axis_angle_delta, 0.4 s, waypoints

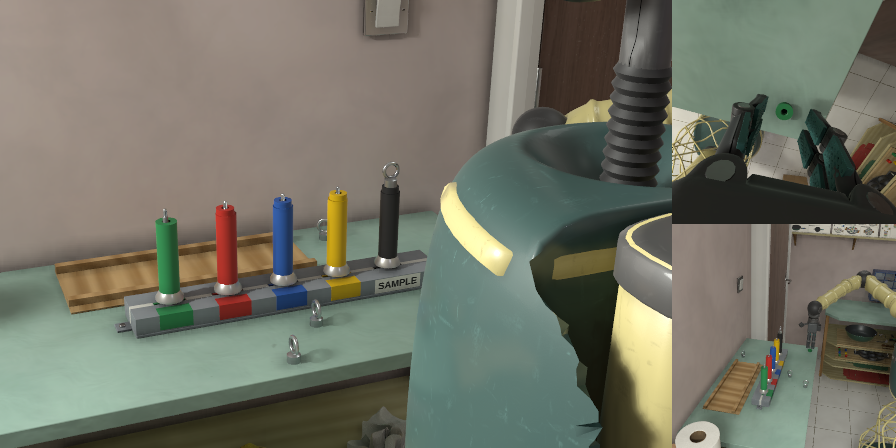R 605 -307 54, 0 0 -100, 1 -100 0, 52. Base. Camera -543 506 709, 85 -37 -38, -39 -92 2

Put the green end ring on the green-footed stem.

position: 0.1 -0.1 -3.4; rotation: -0.99 -0.07 -0.15 0.1
base: 0.0 0.0 0.0
